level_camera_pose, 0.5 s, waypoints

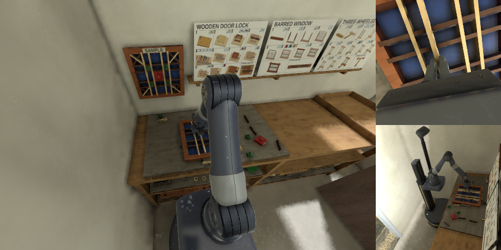R 89 699 550, 11 96 25, 98 -16 15, 9. Base. Head -8 48. Camera 769, 0 74 67, 100 0 0
R522675388511596525598484515009 B500500500 E500500

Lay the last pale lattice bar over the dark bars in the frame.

R521676387510597524598486515000
